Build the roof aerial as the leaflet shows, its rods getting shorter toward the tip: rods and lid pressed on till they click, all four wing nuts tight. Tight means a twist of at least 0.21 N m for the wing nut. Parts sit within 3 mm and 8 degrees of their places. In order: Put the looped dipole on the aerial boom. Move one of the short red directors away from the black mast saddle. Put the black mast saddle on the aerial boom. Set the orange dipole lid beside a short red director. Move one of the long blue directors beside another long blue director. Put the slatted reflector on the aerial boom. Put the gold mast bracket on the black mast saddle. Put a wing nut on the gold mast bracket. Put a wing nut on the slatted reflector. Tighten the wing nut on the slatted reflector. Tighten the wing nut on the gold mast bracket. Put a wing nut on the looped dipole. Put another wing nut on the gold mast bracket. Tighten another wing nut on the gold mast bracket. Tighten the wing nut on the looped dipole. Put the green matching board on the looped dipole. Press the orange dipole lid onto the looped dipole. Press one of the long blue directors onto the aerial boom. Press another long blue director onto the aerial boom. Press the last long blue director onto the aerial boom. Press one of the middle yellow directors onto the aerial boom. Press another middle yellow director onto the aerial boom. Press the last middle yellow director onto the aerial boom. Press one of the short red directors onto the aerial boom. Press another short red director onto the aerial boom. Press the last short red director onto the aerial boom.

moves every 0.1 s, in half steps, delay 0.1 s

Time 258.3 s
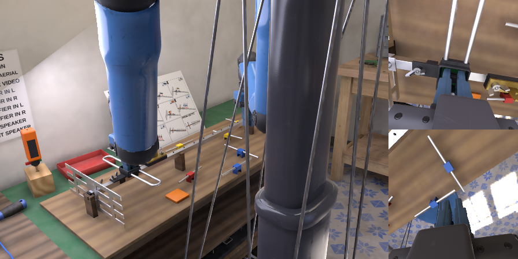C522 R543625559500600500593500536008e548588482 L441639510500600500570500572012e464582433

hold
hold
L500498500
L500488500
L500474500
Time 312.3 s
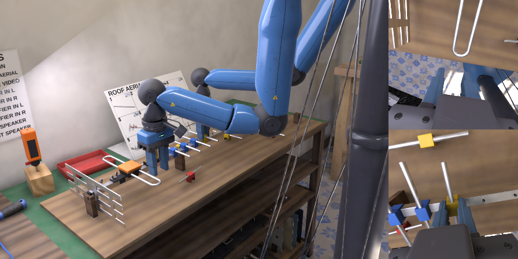C522 R502641573500600500569500572019e581578562 L469625480500600500570500572031e546588479

hold
hold
hold
hold
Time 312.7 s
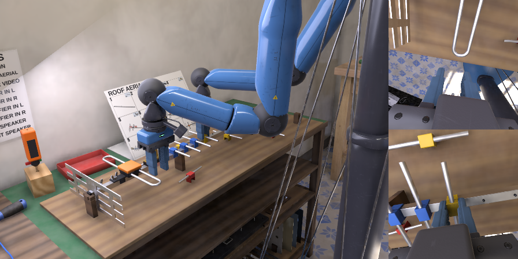C522 R502641573500600500569500572019e581578562 L469625480500600500570500572031e546588479

R500500500500500500514 L500500500500500500505
R500500500500500500512
hold
hold
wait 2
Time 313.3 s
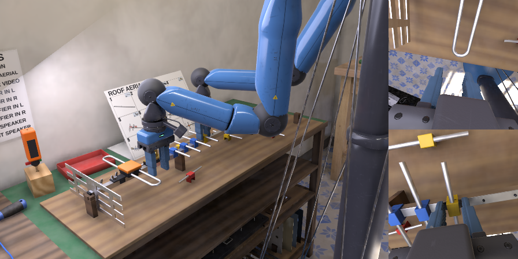C522 R502641573500600500569500572031e581578562 L469625480500600500570500572036e546588479

R502494500 L501498506500502500500
R502488500 L503500521500508500500
R502470500 L504500545500520500500
R502444500 L506502570500530500500
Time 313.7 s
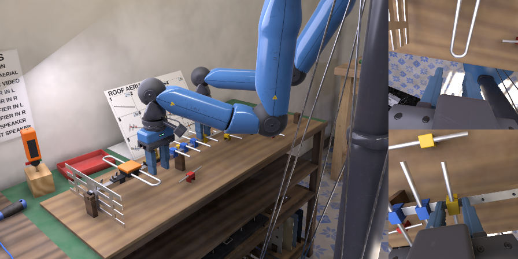C522 R502640573500600500569500572031e581578562 L469625482500600500571500570036e546588479

R503420505 L506502592500540500500
R508404514 L509502613500548498500
R515408529500500502500 L509502625502554498500
R524424551501500508500 L510502630502556500500
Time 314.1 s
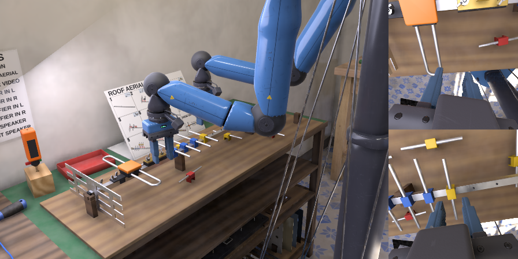C522 R503623574500600500569500572031e581578563 L470626502500600499589500546036e544588480

R538446576502500511500 L510502630502554500500
R552466596504500511500 L510502630502556500500
R565480607506500511500 L510502630502556500500
R573484608508502512500 L512502632502556500500
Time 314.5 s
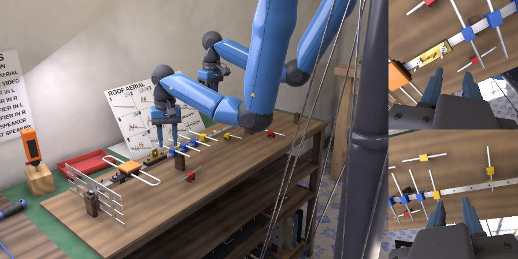C522 R511610589492600502569504572031e587580567 L472627530500600500600500505036e536587486

R580484603510502510500 L510502632502556498500
R587486596511500506500 L508502629500556498500
R592486591511500504500 L509502625502554500500
R599484586512502502500 L510504621502552500500
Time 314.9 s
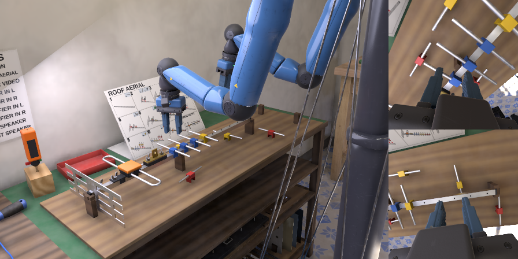C522 R528607612484598508569505572031e599584570 L475628559501600499593499463036e527583501

R606484579512502500500 L508508605502546500500
R611484572512502500500 L506512582502536500500
R615482560514502498500 L503514555502524500500
R621482551515502496500 L501512531502512500500
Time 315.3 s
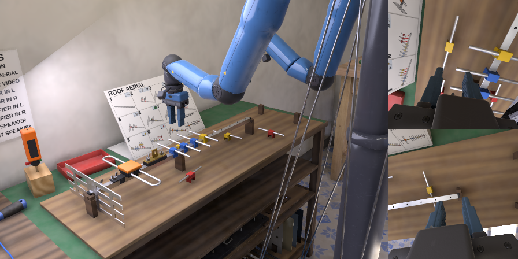C522 R551603629482597516570501572031e609586570 L477630582500600499575499434036e522575516

R622482543515502494500 L500508512502506500500
R626482534515502494500
R630480524514502492500
R631480515514502490500
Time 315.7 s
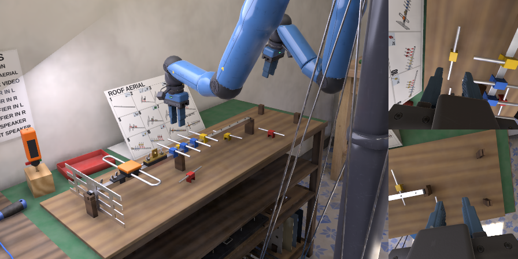C522 R578599639484595527570492571031e618587564 L477632586500600500571499429036e521574519

R627488504510504488500
R618496496505504485500
R597514490498502486500 L500500500
R571538488492502488500
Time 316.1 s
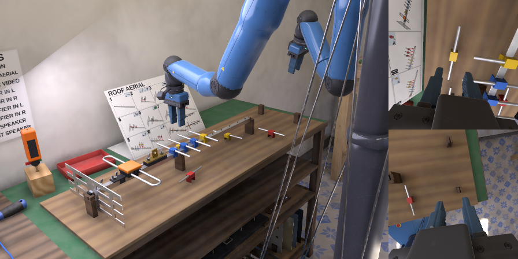C522 R605596640492594534570481569031e622588557 L477632586500600500571500429036e521574519

R546564492487502492500
R523586494487502496500
R507590495486500498500
R503582496486500498500
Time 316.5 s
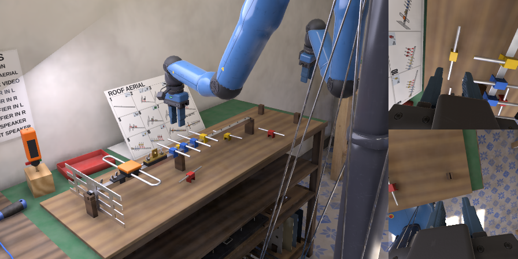C522 R616609638498597526570483570031e622587551 L477632586500600500571500429036e521574519

R501564494478500496500
R500544490464500498500
R499522492466500498500
R501508496482500499500
